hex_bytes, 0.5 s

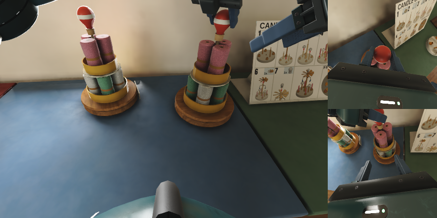R 196 90 270, -24 70 67, 95 1 32, 66. L 153 90 431, 46 71 53, 75 0 -66, 44. Base. Head 1 43. Camera 392, 0 68 73, 100 0 0

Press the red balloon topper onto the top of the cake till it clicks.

8008008008008008006747FA7FD7FC80680A80566E800800800800800
